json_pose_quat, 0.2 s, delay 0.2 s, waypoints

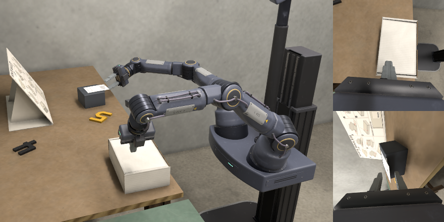R 530 -634 82, 86 45 -24, -26 -3 -97, 35. L 638 146 155, -1 -47 -88, -100 4 0, 0. Base. Camera 975 1242 844, -35 -83 -43, -93 38 2
{"right": {"position": [0.530, -0.634, 0.082], "rotation": [0.542, -0.654, 0.439, -0.293], "gripper": 0.035}, "left": {"position": [0.638, 0.146, 0.155], "rotation": [0.173, 0.674, -0.698, 0.169], "gripper": 0.000}, "base": [0.000, 0.000, 0.000]}

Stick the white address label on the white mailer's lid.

{"right": {"position": [0.545, -0.628, 0.079], "rotation": [0.540, -0.651, 0.443, -0.297], "gripper": 0.000}, "base": [0.000, 0.001, 0.000]}
